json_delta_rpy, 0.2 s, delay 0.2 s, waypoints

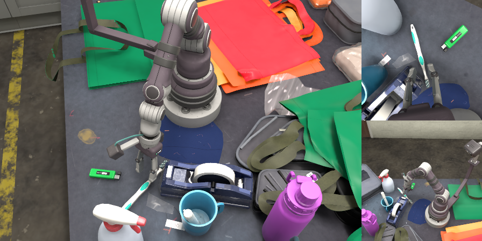R 276 38 66, 21 -2 -98, -11 -99 0, 27. Camera 562 309 777, -51 -32 -80, -53 85 0

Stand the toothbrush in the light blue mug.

{"arm": {"position": {"x": 4.3, "y": 2.6, "z": -10.0}, "rotation": {"roll": 0.0, "pitch": -0.2, "yaw": -0.1}}}
